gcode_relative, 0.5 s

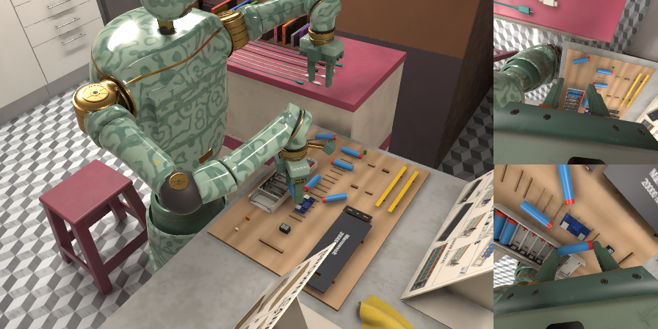R 482 -9 73, 0 0 -100, 77 -64 0, 64. L 383 275 219, 0 0 -100, 100 -2 0, 44. Base. Camera 916 -653 851, -51 55 -66, 78 62 -8

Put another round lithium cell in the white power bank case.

T1 G91 G1 X-57.8 Y99.2 Z-2.6 A-0.4 B-0.2 C34.0 S52.9
